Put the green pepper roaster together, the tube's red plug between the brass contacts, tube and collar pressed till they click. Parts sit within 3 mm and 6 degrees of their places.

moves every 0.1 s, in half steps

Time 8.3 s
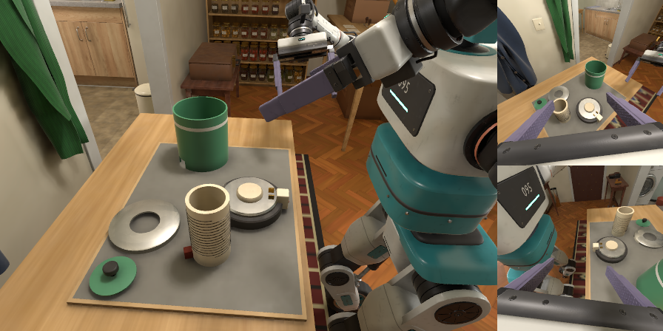C536 R542579435506568427403520510128e592569522 L518543357444564553562491578128e556544261

hold
B500500504
B500500516
B500500532
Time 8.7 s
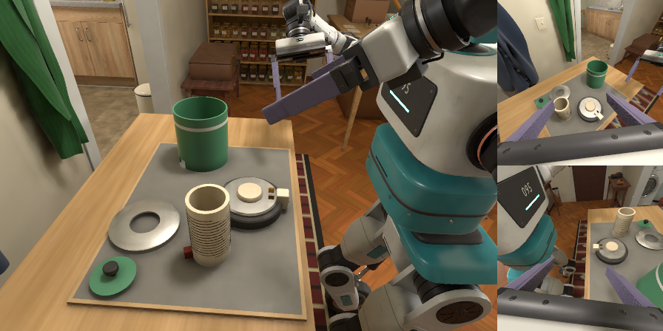C536 R540579433509568427402520507128e589569521 L519543354442564551559491580128e559544260

R500500498 B500500546
L502500498 B500500556
R500500498 L502500498 B500500564
B500500568
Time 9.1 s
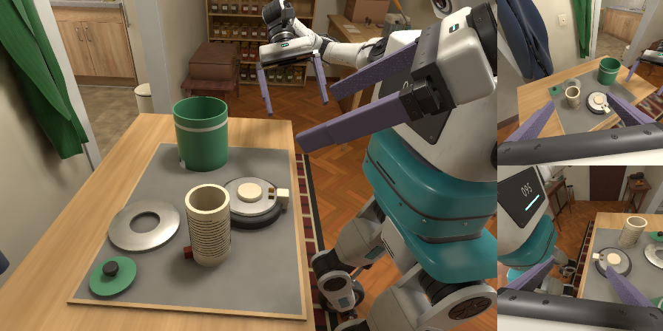C536 R533579418522568430403521489128e566569515 L526543338434564539544491589128e581544253

B500500569
B500500565
B500500558
B500500547
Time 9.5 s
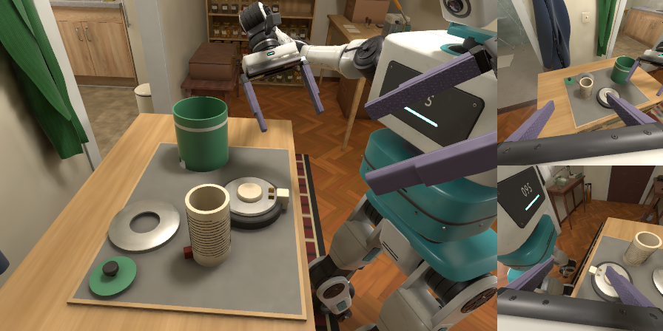C536 R528579402535568436407521471128e541569503 L537543322427564526526491596128e608544249

B500500534
B500500518
R498500502 L498500502
hold
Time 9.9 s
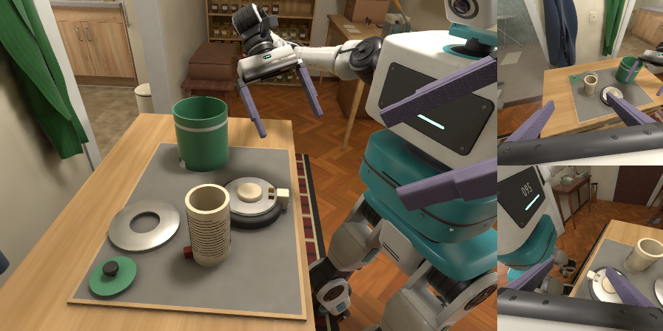C536 R527579398538568437408520467128e534569498 L540543318426564522521491597128e617544249

R500500502
hold
hold
hold
R481504485501500504500
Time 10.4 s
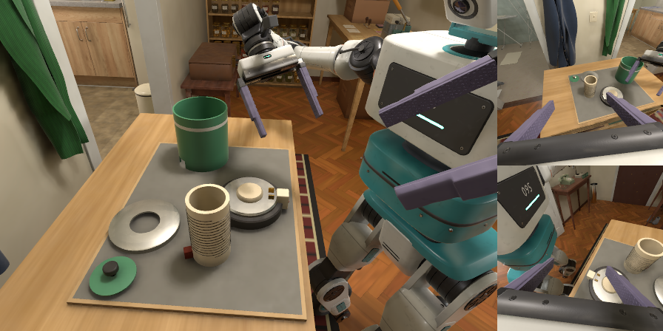C536 R527579399538568437408520467128e534569498 L540543318426564522521491597128e617544249

R461508467503498506500
R441512450506496509500
R427514439507496513500
R421514432507496515500
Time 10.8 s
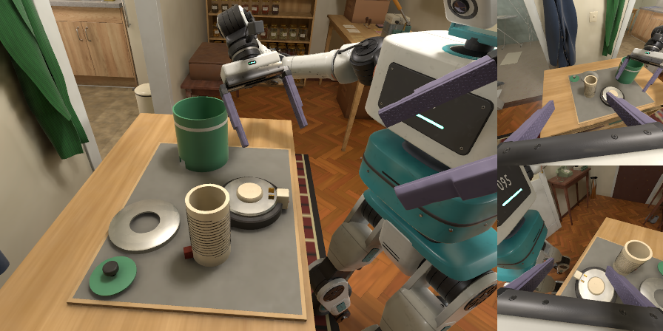C536 R515581389535573441408516465128e520576483 L540543318426564522521491597128e617544249

R419516432507498515500
R419516432507498515500
R419516432507498515500
R422516436505498515500
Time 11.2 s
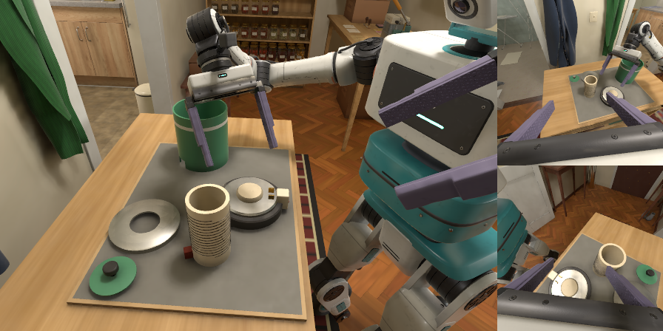C536 R498585373529579446408508463128e509575463 L540543318426564522521491597128e617544249

R427514441505498513500
R437512451504498511500
R449510459502498510500
R464508470502500508500
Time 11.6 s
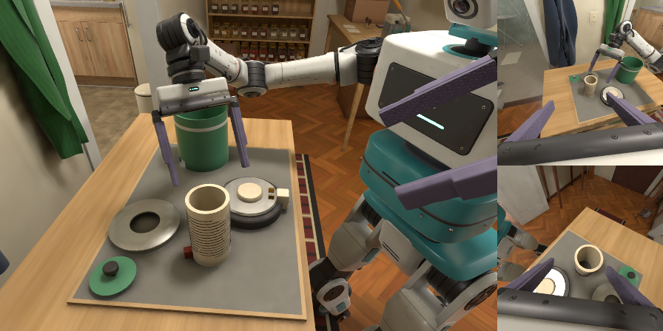C536 R484587362524583450408502460128e504571449 L540543318426564522521491597128e617544249

R476504482501500506500
R488502492
R495500497
hold
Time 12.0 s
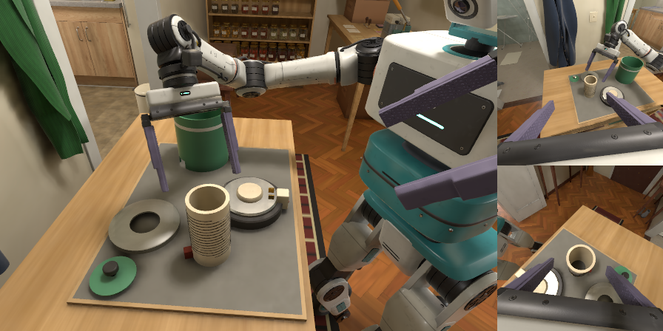C536 R481588359522584450408500460128e504569446 L540543318426564522521491597128e617544249

hold
R504518491
R508536480
R511546471
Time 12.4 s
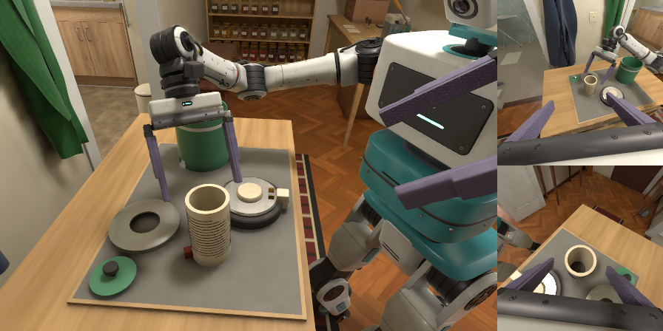C536 R482593356522584450408500460128e504571445 L540543318426564522521491597128e617544249

R514550469
R515550471
R511546473500500500460
R508534480500500500460
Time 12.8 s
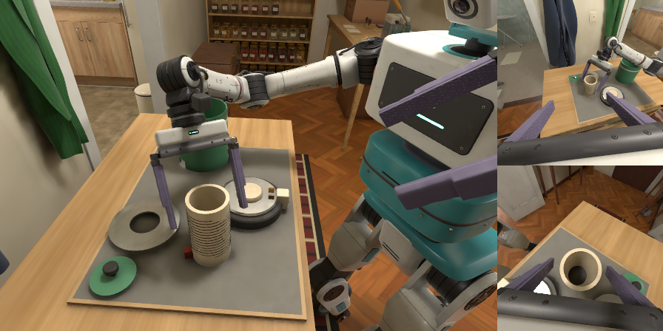C536 R485603351522584451408500460128e505577443 L540543318426564522521491597128e617544249

R506522487498502500460
R503512493
R500504498500500500500
R500500500502500500460
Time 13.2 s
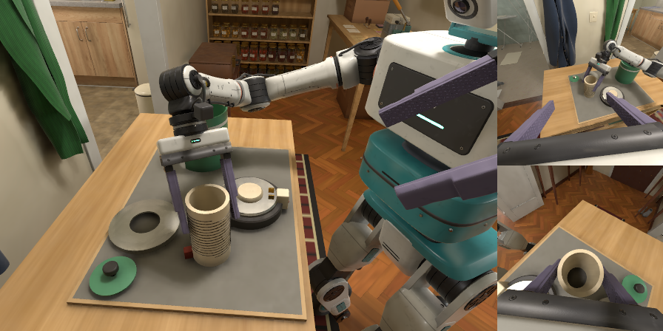C536 R485606349521584450408500461088e506578442 L540543318426564522521491597128e617544249

R500498500500500500460
R500500500500500500460
R500500502500500500460
R500500500500500500490
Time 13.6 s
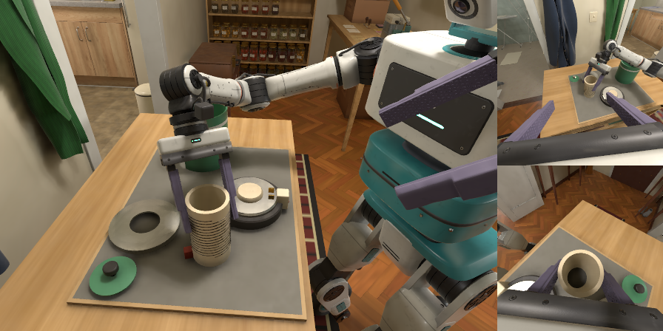C536 R485606349521584450408500461081e506578442 L540543318426564522521491597128e617544249

R498500500500500500490
R500500500500500500490
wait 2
R498486500500504500500
R498474500500510500500
R498468498500520502500
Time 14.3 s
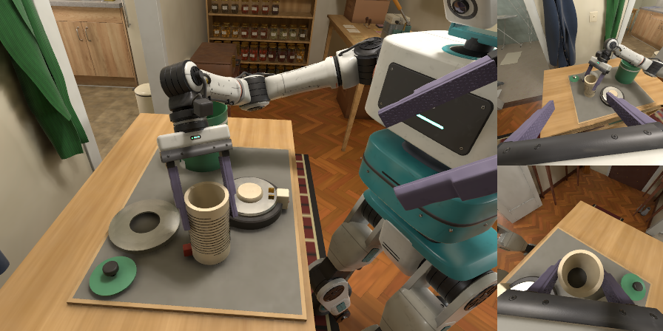C536 R485603349520584449407500464081e505577443 L540543318426564522521491597128e617544249

R496472499500532500500
R494474499498536500500
R494476499498536500500
R496476499500536500500
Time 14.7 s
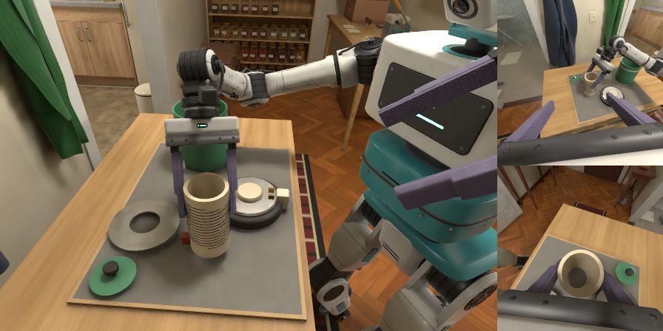C536 R484598349505584446401500490081e506577447 L540543318426564522522491597128e617544249

R494476499500538498500e500500502
R494478501500538498500
R494478501500536500500
R494478503500536500500
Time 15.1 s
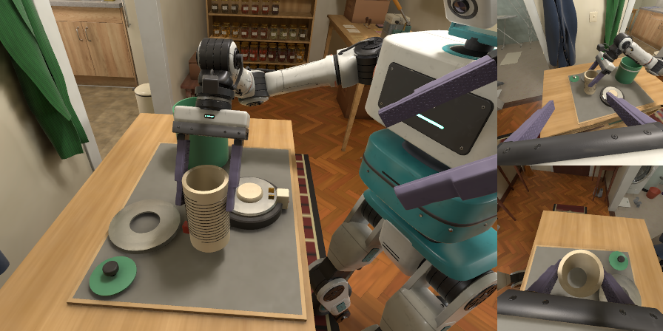C536 R483593349490584447402500519081e505576447 L540543318426564522521491597128e617544249

R497480507500538500500
R500482510500538500500
R503484514500538500500
R503486518500538500500
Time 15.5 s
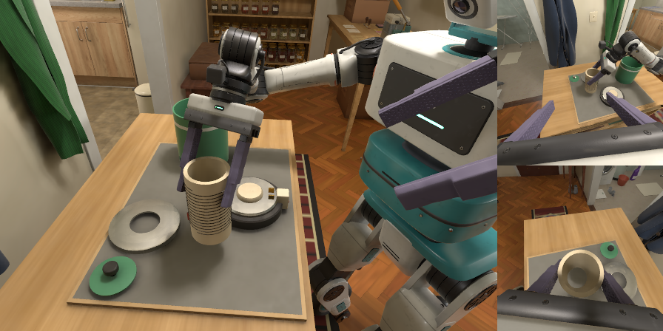C536 R482590351475584452411500546081e505574446 L540543318426564522521491597128e617544249

R506488519500536500500
R506490519500536498500
R506492519500538498500e495482493
R506492521500538500500e492466500
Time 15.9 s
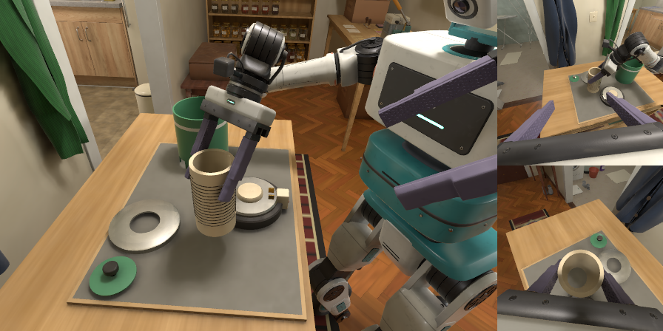C536 R483588355462584461428500570081e504571445 L540543318426564522521491597128e617544249

R507492523500538500500e492454500
R509494523500538500500e492448500
R509496523500536500500e493446497
R507496523502536500500e495444493
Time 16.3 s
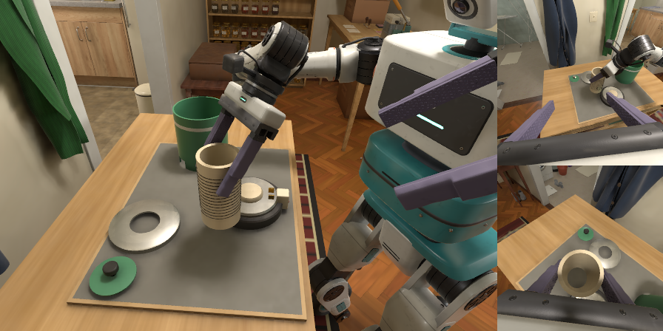C536 R485587360452584474451500587081e502561445 L540543318426564522521491597128e617544249

R509494523500538498500e496444491
R509494523500538498500e499446486
R511496522500538500500e500446488
R511496522500538500500e502446487
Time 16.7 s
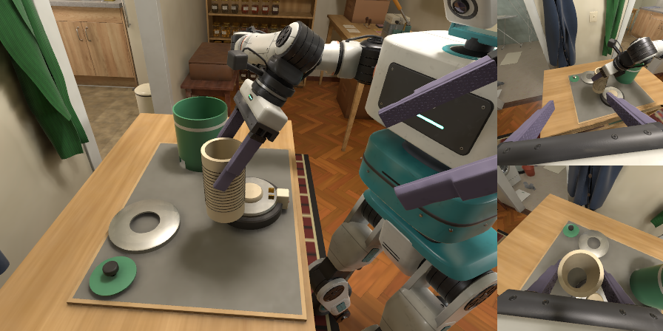C536 R487587365447584489479500598081e502549442 L540543318426564522521491597128e617544249

R511496524500536500500e505446485
R511496524500536500500e507446484
R511496522500538500500e509446482
R511496522500538500500e511448482
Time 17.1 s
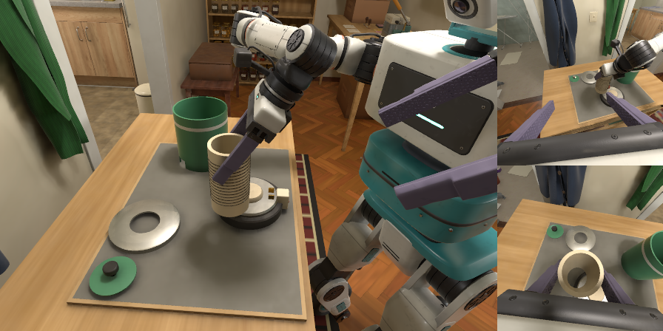C536 R489586370446584504508500600081e503537439 L540543318426564522521491597128e617544249

R513496524500538500500e514448479
R513496524500538500500e515448483
R512496522500538500500e517450482
R512498522500536500500e519452484
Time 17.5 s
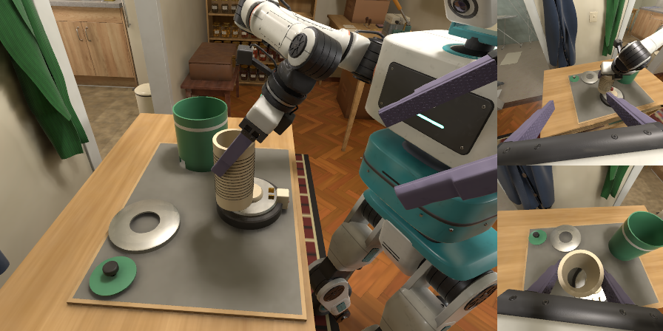C536 R491586376450584520537500593081e506526435 L540543318426564522521491597128e617544249

R514498522500536500500e521452484
R515496524500538500500e523452483
R514496522500538500500e525454483
R514498522500536500500e527456482
